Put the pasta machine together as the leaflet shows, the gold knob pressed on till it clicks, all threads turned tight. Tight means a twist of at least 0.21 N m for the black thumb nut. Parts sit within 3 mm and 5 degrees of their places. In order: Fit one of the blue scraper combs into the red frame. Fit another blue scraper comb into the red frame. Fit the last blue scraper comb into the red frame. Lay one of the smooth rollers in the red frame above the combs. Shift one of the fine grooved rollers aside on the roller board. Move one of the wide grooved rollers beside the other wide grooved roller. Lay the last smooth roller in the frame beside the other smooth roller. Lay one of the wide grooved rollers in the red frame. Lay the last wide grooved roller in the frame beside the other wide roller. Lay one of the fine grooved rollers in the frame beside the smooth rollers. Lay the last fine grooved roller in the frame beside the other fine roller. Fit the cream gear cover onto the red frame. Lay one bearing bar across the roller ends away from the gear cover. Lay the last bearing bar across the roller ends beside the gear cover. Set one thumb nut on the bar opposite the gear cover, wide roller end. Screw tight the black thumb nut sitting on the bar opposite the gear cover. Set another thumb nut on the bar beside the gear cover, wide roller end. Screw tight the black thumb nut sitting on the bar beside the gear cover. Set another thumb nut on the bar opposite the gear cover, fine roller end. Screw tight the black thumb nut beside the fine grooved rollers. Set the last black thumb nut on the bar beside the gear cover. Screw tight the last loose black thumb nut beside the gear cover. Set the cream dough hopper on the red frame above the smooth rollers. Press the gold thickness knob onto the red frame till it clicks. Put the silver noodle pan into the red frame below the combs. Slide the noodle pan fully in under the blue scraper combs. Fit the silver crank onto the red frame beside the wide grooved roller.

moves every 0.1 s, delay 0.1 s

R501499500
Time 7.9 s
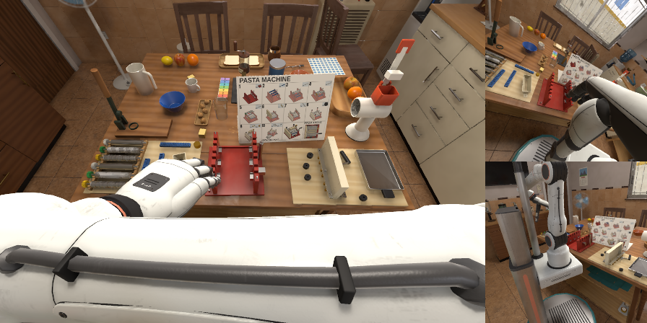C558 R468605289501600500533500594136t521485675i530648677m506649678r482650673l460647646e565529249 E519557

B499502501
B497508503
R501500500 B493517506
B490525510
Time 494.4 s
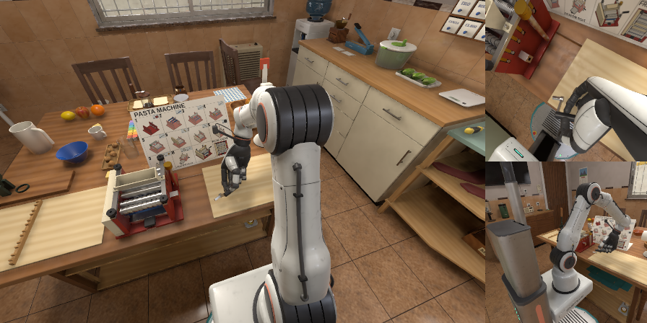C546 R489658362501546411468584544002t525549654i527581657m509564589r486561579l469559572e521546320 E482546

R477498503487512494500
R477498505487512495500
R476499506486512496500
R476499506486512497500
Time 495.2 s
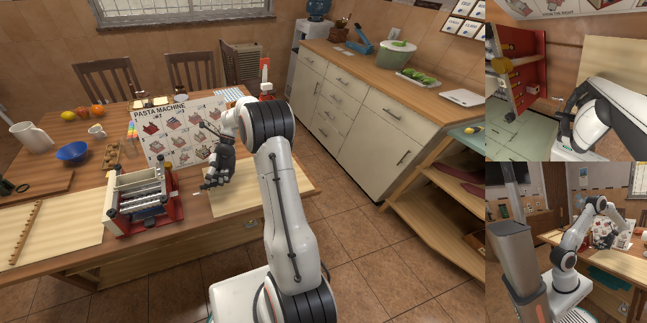C546 R466655367471508405490599511002t525550654i527581657m509564589r486561579l469559572e515562337 E482546

R480498504487511502500
R483498503489509502500
R491499501494506501500t504521490
hold
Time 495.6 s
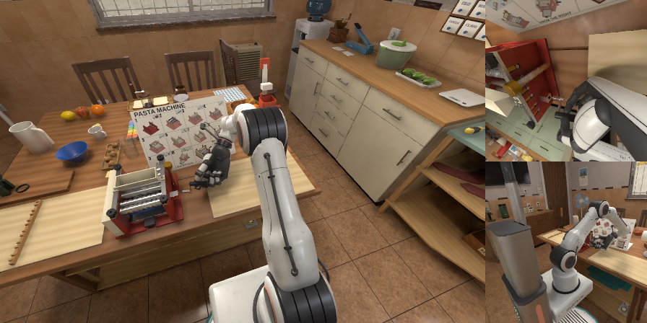C546 R458654368459492409488599497002t525550654i527581657m509564589r486561579l469559572e514568342 E482546

hold
R501499500
hold
hold
hold
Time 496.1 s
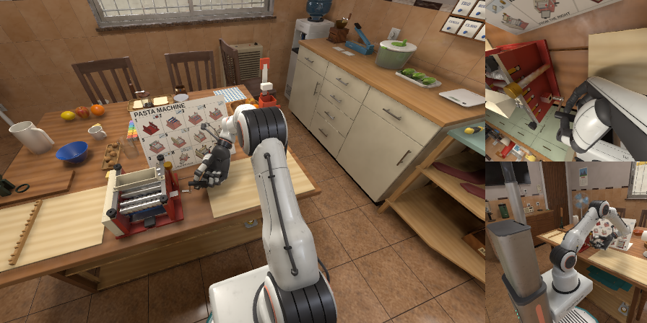C546 R458654369458492409488599497002t525550654i527581657m509564589r486561579l469559572e514568342 E482546

R496498497498498499500
R492497496495497497500
R492498496496497498500
R496499497498498499500
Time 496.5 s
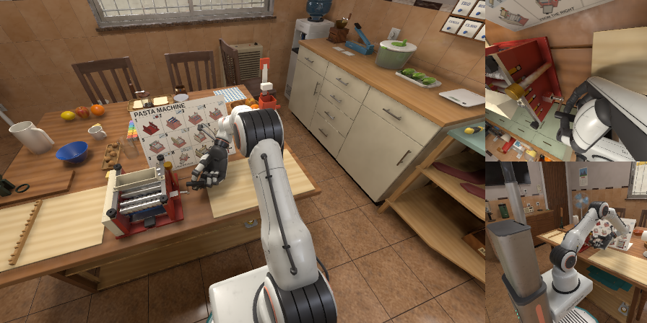C546 R455653368461489409491599492002t525550654i527581657m509564589r486561579l469559572e511570343 E482546

R497499498
R498499498
hold
R500500498
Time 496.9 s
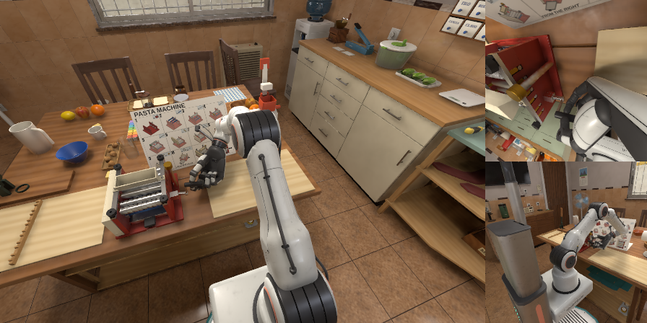C546 R454653367462489408492599491002t526550655i527581657m509564589r486561579l469559572e510571343 E482546

R500501497
R500501497
hold
R499500498500499499500
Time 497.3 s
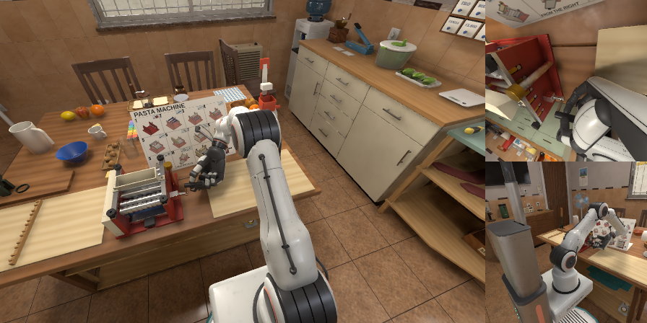C546 R454654367461489408492599491002t525549655i527581657m509564589r486561579l469559572e510571343 E482546

R497499499501497497500
R495497500501495496500
R494496500501494496500
R494496500502494496500
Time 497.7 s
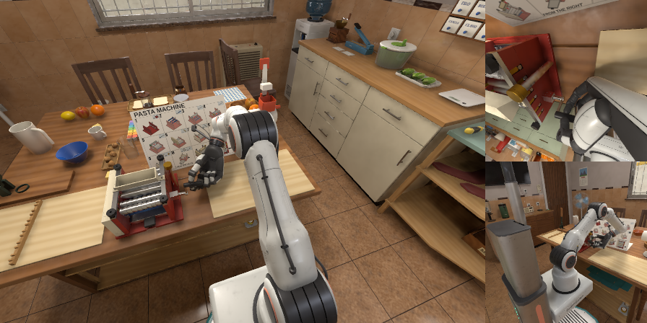C546 R453652367467493406499600493002t526549655i527580656m509564589r486561579l469559572e508572343 E482546

R493497500502495496500
R494497500501495496500
R495498499
hold
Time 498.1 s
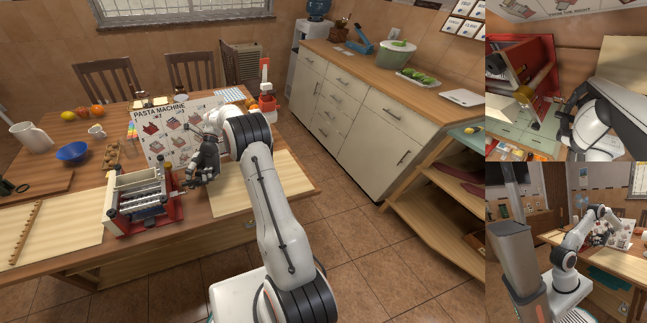C546 R452652368472496404504600495002t526549655i527581656m509564589r486561579l469559572e505573342 E482546

hold
hold
hold
R503499500
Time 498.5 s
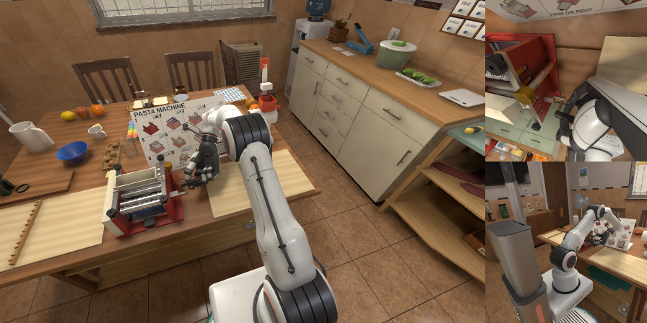C546 R452652368472496404505600495002t526549655i527581656m509564589r486561579l469559572e505573343 E482546

R508499501
R511499502
R511499503
hold
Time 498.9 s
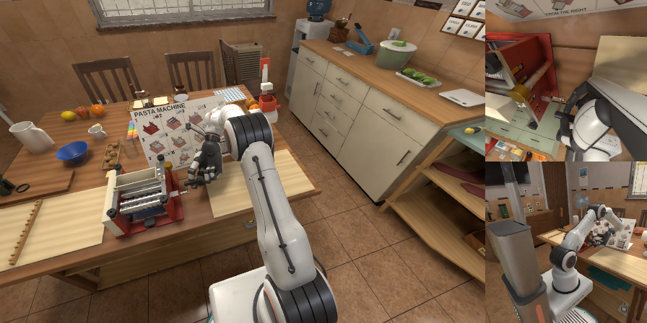C546 R456652369472496404504600494002t526549655i527581657m509564589r486561579l469559572e507573343 E482546

hold
R501499499
hold
hold
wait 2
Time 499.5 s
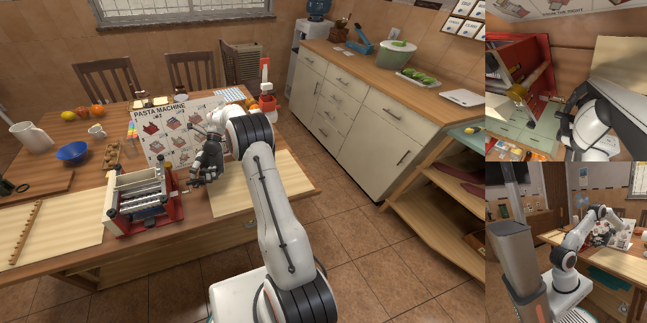C546 R456652369472496404504600494002t526549655i527581657m509564589r486561579l469559572e507573343 E482546

R500501497499503505500
R499503496497505509500
R500503496497505509500
R499502496498504506500
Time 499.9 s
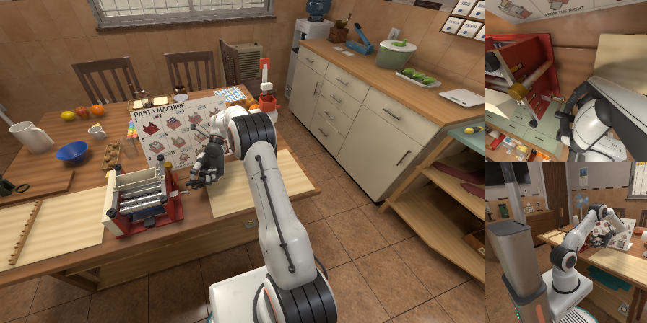C546 R455653368468489406493599491002t526549655i527581657m509564589r486561579l469559572e509573344 E482546

R498500497500502503500
R498499498
R499499498
R500501498
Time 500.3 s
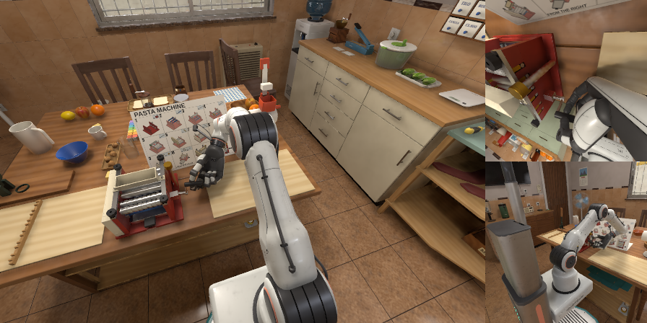C546 R454653367467488406491599491002t526549655i527581657m509564589r486561579l469559572e509573344 E482546

R501501498
R501501497
hold
R501501498
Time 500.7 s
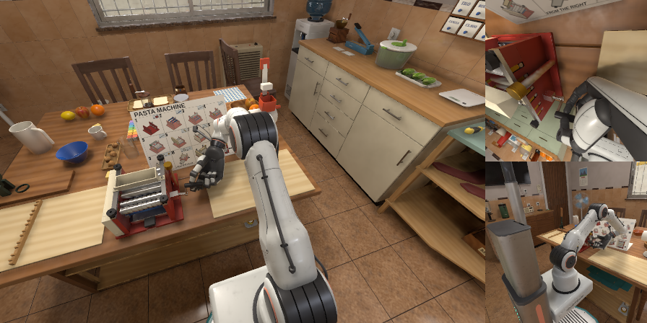C546 R455654366467488406491599491002t526549655i527581657m509564589r486561579l469559572e509573344 E482546

R500501498
R499500498500499499500t505522489
R497498499501497497500
R495497500502495496500
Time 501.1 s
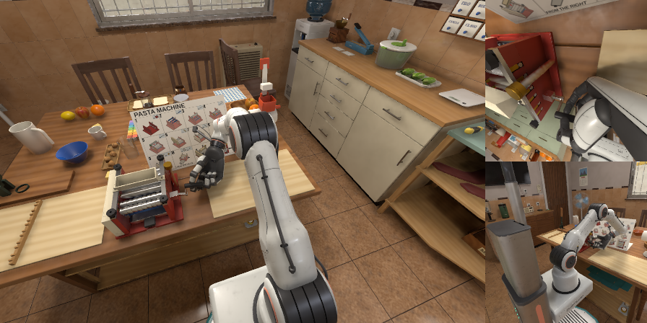C546 R454654366468490406493599491002t525549655i528581657m509564589r486561579l469559572e508573344 E482546

R494496500502495495500
R494497500501495495500
R494497501501495495500
R494497501501495496500
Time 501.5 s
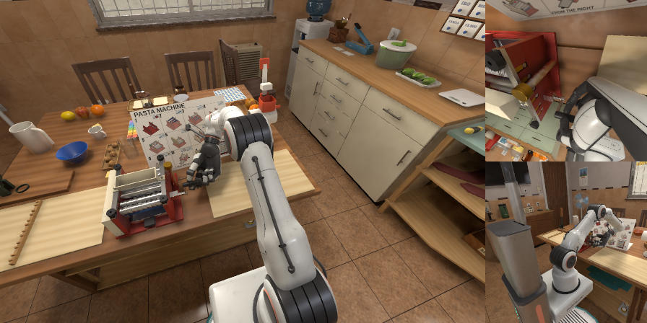C546 R453652367474494404501600494002t526549655i527580657m509564589r486561579l469559572e505574343 E482546

hold
R499499498500498499500
R501499499
hold
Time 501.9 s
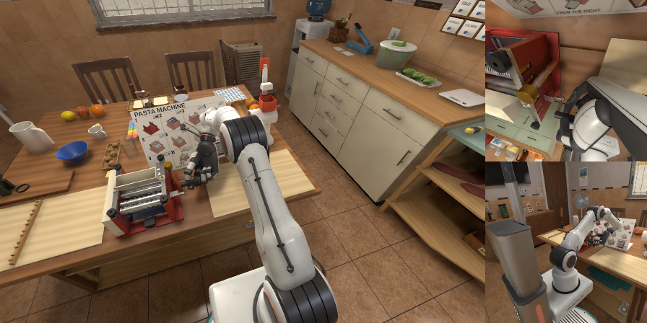C546 R452652367477495403503600494002t526549655i528581657m509564589r486561579l469559572e504575343 E482546

hold
R500499499
R499499498
R497499498
R496499498
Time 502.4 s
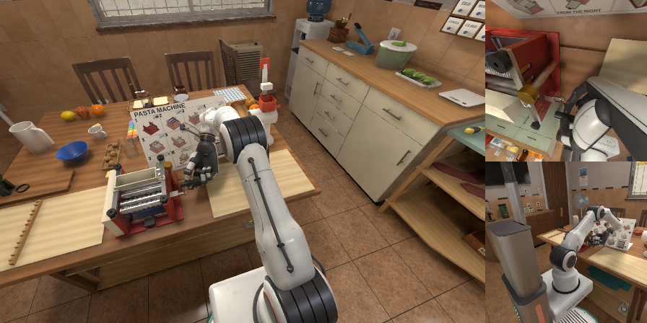C546 R451652367477495403503600494002t526549655i528581657m509564589r486561579l469559572e503575343 E482546

R496499497
R496499497500500501500
R496499498
R496499498t504520490i502481488
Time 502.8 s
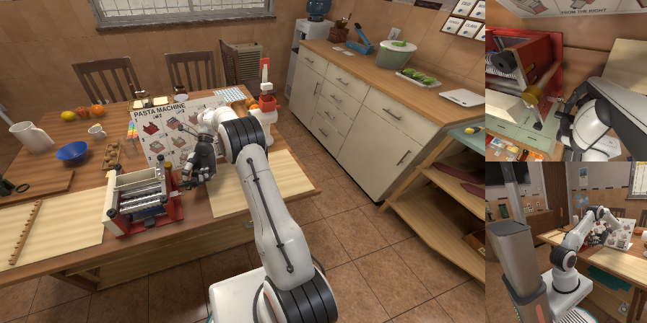C546 R449652366477495403502600494002t526549655i528581657m509564589r486561579l469559572e502576343 E482546

R496499497t504516493i502485491m500501499r500501499l500501499
R496499497t503511495i500489493m500501498r499501498
R496498498t502510495m500501499
Rt503513494i500487492r499500500
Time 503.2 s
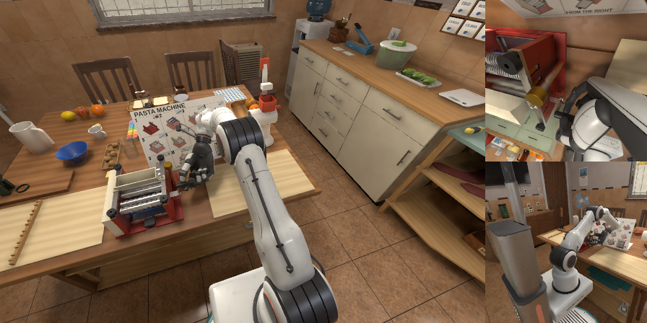C546 R447652366477495403502600494003t527549655i526580656m509565587r485562578l468560571e501576343 E482546

Rt502510495i501492495m500500501
Rt503511495i502491495r500500501l501499501
Rt503514494i502489494m500499501
R500500499t503516493i503487493
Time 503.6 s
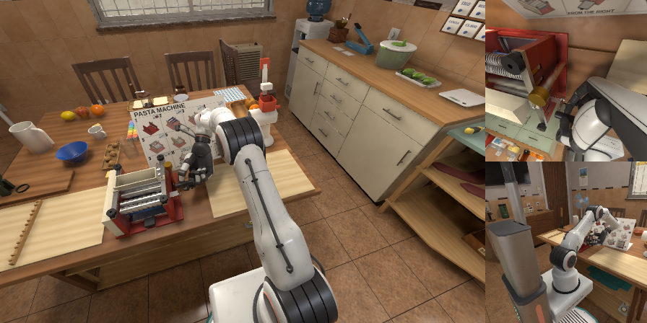C546 R447652366477495403502600494003t527549655i526580656m509565588r485561579l468560572e501576343 E482546

Rt503518492i503485491
R501499499t504521490i504482489
Rt503522489i503481488
hold
hold
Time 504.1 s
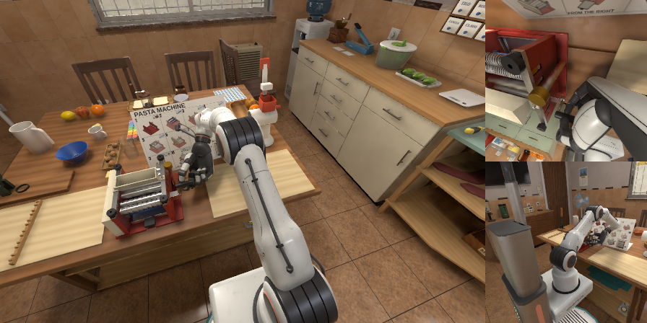C546 R447652366477495403502600494002t527549655i527581656m509564588r485561579l468560572e501575343 E482546

hold
Ri502480487
R501499499
R501499499
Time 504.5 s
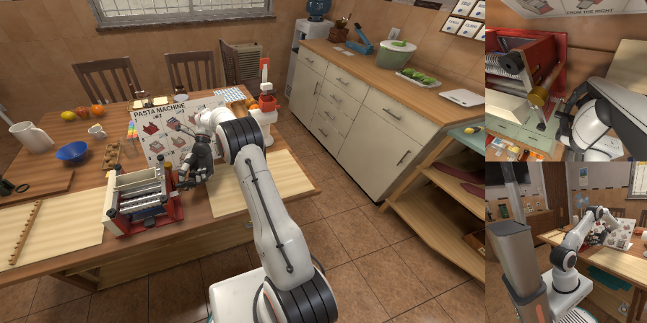C546 R447652366477495403503600494002t526549655i526581656m509564588r485561579l468560572e502575343 E482546

hold
hold
Rt503520490i503482489
Rt501509496i501492496
Rt499500500i498500500
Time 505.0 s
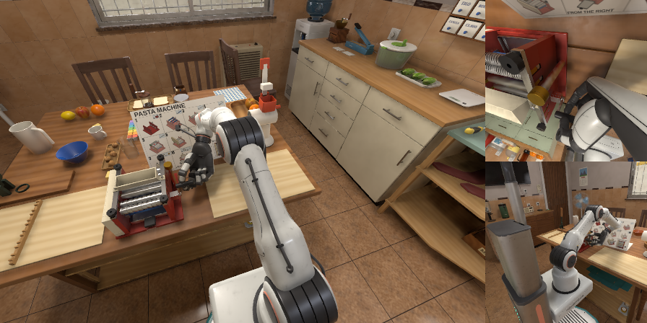C546 R447652366477495403503600494002t527549655i534580657m509564588r485561579l468560572e502575343 E482546

Rt500499499i493502500
Rt501498500i499502500
Rt500497500i499502500
Rt500495500i499504500
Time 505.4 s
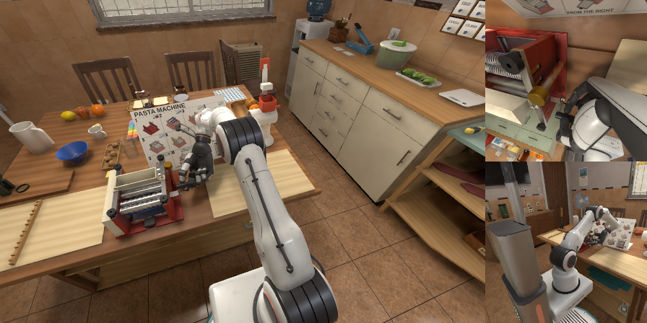C546 R447652366477495403502600494005t526548655i527583657m509564588r485561579l468560572e502575343 E482546

Rt499493500i497509500m500498507r501497506l500498505
Rt499496500m500497510r501498505
Rt499498500m500499512r501497509l501497508
Ri500501500m500500509r500499506l501500505
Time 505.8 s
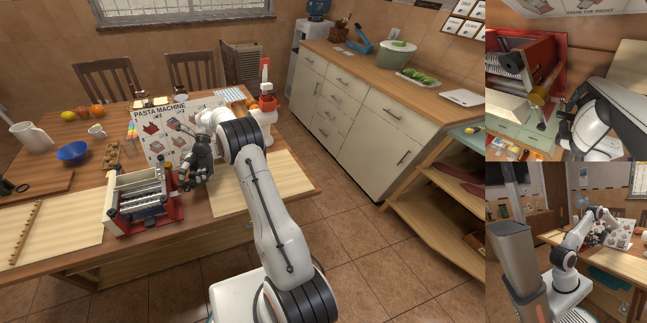C546 R447652366477495403502600494014t525542655i524591657m509561597r486559584l468557576e502575343 E482546

Rm500501506r499500505l501501504
Rr499500503l501500502
Rm500500502r500500503l500500502
Rl500499502
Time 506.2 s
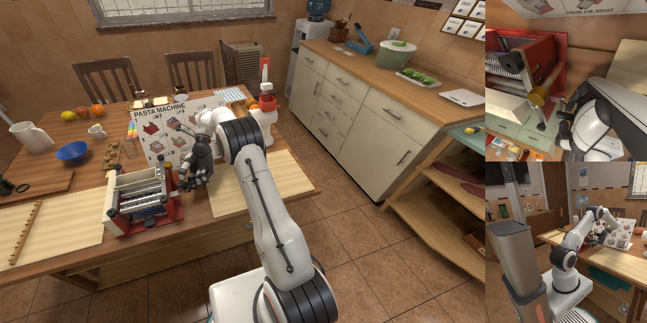C546 R447652366477495403502600494014t525541655i524592657m509562605r486558592l469557582e502575343 E482546

Rr500499502
Rr500499502l501499501
Rl501499501
R503499505l501499501
R505499512
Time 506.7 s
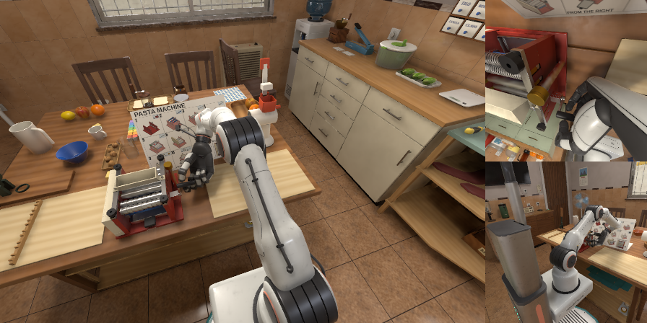C546 R447652367477495403502600494014t525541655i524592657m509562605r486557594l470556584e502576343 E482546

R509494514502499500500
R512485513505498499500
R516471510510497498500
R519459507514495498500
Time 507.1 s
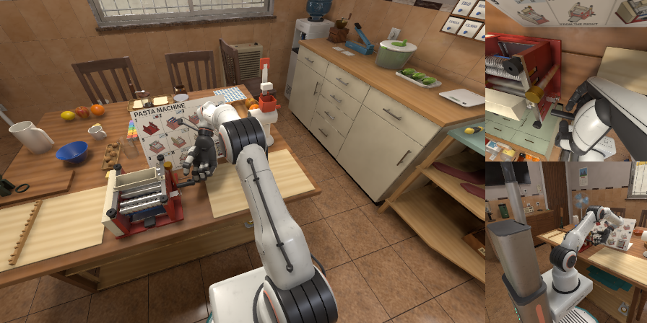C546 R454643373481506402505600506014t525541655i524592657m509562605r486557594l470555585e504574342 E482546

R520457506516494498500
R520465505516494497500
R520475505516493498500
R520485505516493498500
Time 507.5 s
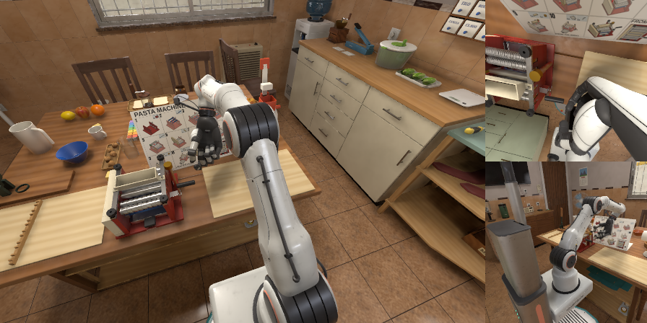C546 R463631376490531405506595530014t525541655i524592657m509562605r486557594l470555584e508559332 E482546

R520489505516493498500
R521487505516493499500
R519486504515494499500
R516488503513495499500
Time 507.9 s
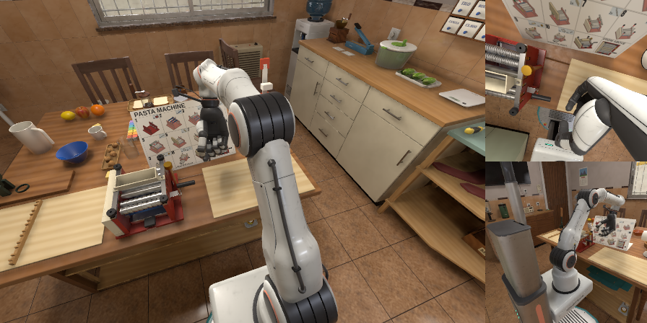C546 R471628379498550413505587549014t525541655i524592657m509562605r486557594l470555584e512549322 E482546

R510493501509497500500
R504497500
R501499499
hold
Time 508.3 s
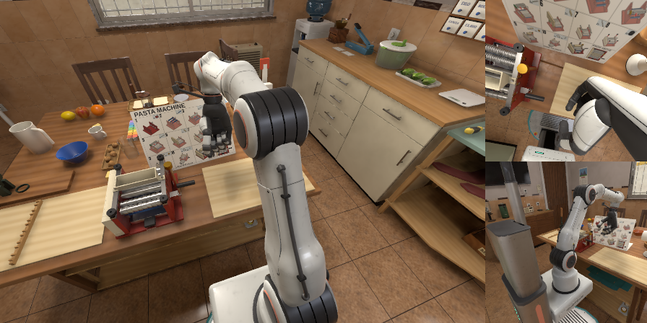C546 R473627380500556417503583556014t525541655i524592657m509562605r486557594l470555584e514546318 E482546

hold
hold
R499507496502500505500
R497516492505501511500
R496521489506503515500
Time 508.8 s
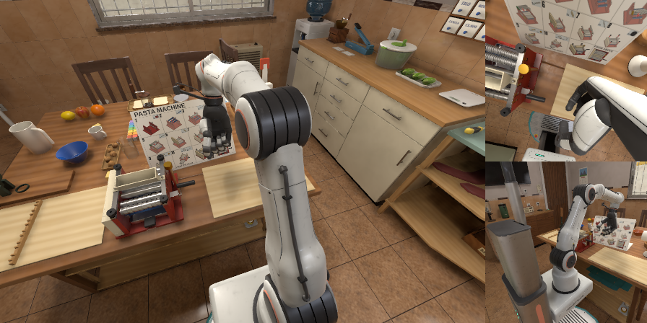C546 R472632377493559420495580559014t525541655i524592657m509562605r486557594l470555584e516544315 E482546

R496522489506504517500
R496524489506503518500
R496525489506504518500
R496525489506504518500
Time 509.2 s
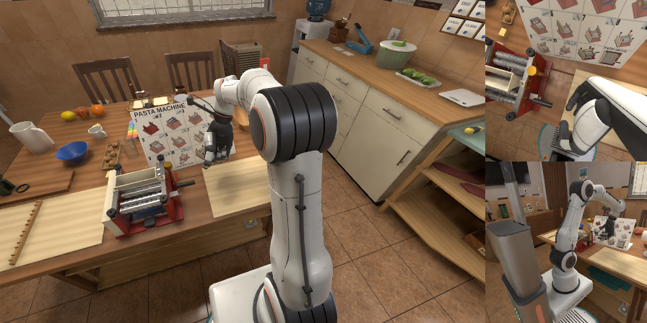C546 R468641374477560424479573565014t525541655i524592657m509562605r486557594l470555584e521540309 E482546

R496525488505504518500
R496526488504504518500
R496526489503504518500
R496527489502504518500
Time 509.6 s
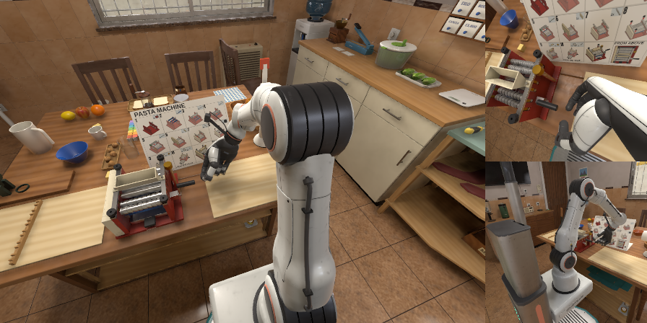C546 R465652369458555428463562569014t525541655i524592657m509562605r486557594l470555584e524539309 E482546

R495527489501504518500
R490523489500504515500
R486519488500503512500
R482511489500502508500
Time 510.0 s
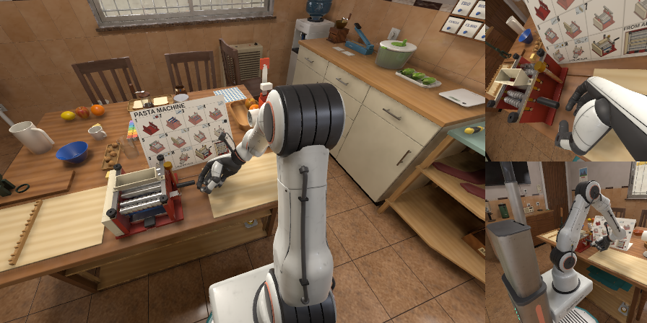C546 R459662365444544430452552571014t525541655i524592657m509562605r486557594l470555584e525544317 E482546

R480504491
R480500491
R482499492
R490499496
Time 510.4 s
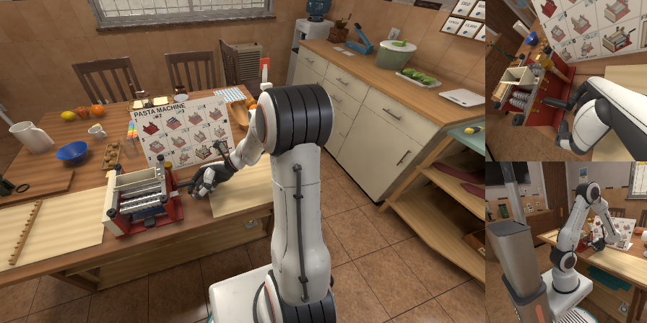C546 R450663361442543430452551571014t525541655i524592657m509562605r486557594l470555584e521544317 E482546

hold
R501499500500501501500
hold
hold
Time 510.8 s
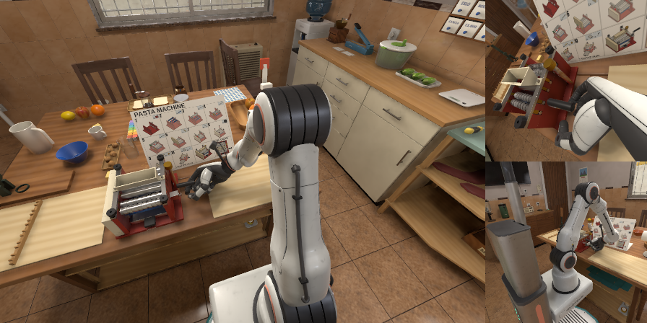C546 R450663361441542431452550572014t525541655i524592657m509562605r486557594l470555584e521544317 E482546

hold
R499499498
R497500497
R496500497
R496500498
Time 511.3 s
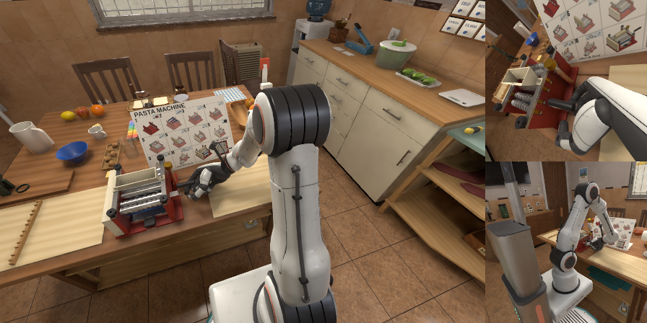C546 R449664361441542431452550572014t525541655i524592657m509562605r486557594l470555584e521544316 E482546

R496500498
R496500498
R497499498
hold
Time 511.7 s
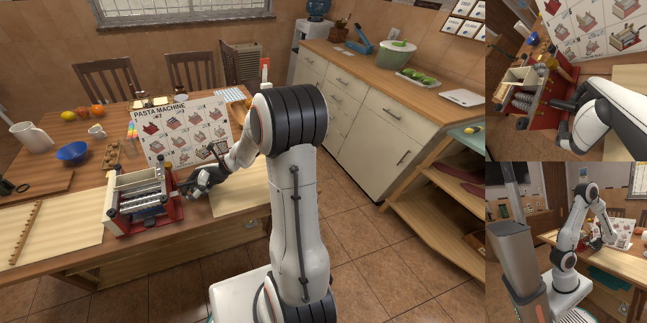C546 R447664360441542431452550572014t525541655i525592657m509562605r486557594l470555584e520544316 E482546

R499499499
hold
R498499498
hold
R501499499
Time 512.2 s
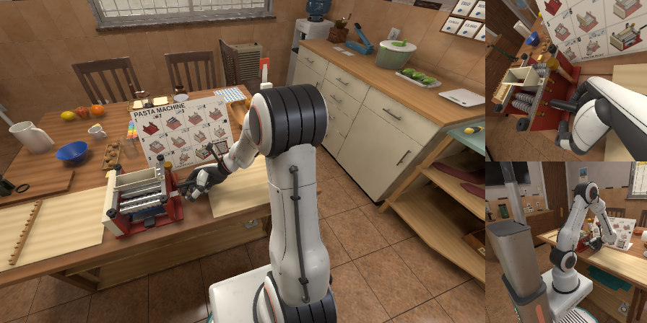C546 R446664360441542431452551572014t525541655i525591656m509562605r486557594l470555584e520544316 E482546

hold
hold
hold
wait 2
R507499501
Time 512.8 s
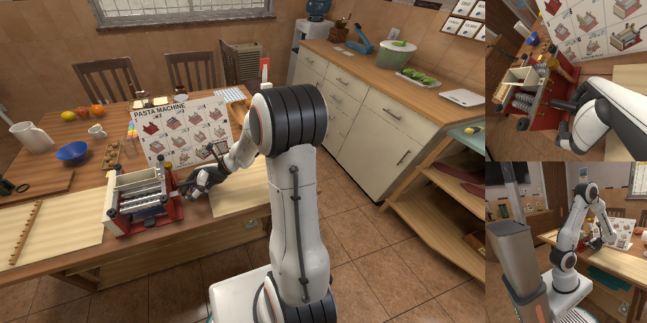C546 R446664360441542431452550572014t525541655i525591656m509562605r486557594l470555584e520544316 E482546

R516499504
R528498509
R536496512501500499500
R537485512501499495500
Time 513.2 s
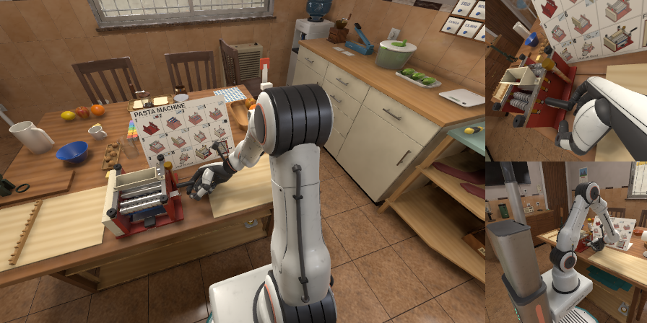C546 R455663363441543431452550572014t525541655i525592657m509562605r486557594l470555584e524544317 E482546

R533473512500498490500
R527463511500497485500
R522457509499496482500
R520455509499496481500
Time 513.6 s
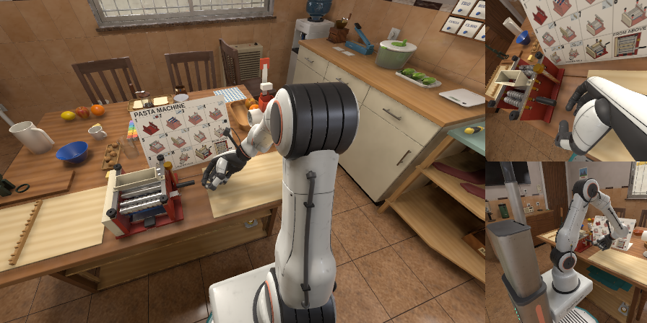C546 R469652368450552430460558571014t525541655i525592657m509562605r486557594l470555584e527538306 E482546

R519458509498496482500
R515465507498496485500
R511474505498497489500
R505486502498498494500
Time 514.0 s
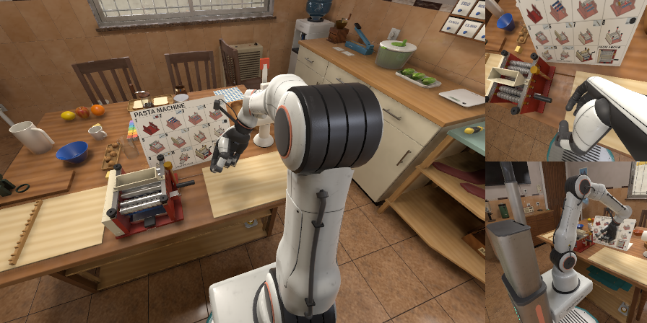C546 R478636371466561428473567569014t525541655i525592657m509562605r486557594l470555584e527536300 E482546

hold
hold
R500499500
hold
